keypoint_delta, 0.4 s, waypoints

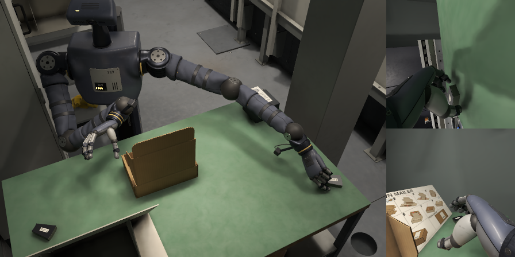R -315 975 829, 13 49 -86, -79 -47 -39, 83, tips 15 -2 124, 21 95 126, 4 96 126, -13 97 122, -27 94 107. L 498 1135 838, 76 65 -8, 11 0 99, 40, tips 15 -9 125, 15 -85 125, 6 -43 75, -10 -40 67, -22 -39 60. Base. Camera 1150, 0 71 70, 100 0 0

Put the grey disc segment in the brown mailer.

R500500500t500500500i500500500m500500500r500500500l499503498 L500500500499500493501500508t500495500i500505500m500500500r500500500l500500500 B500500500
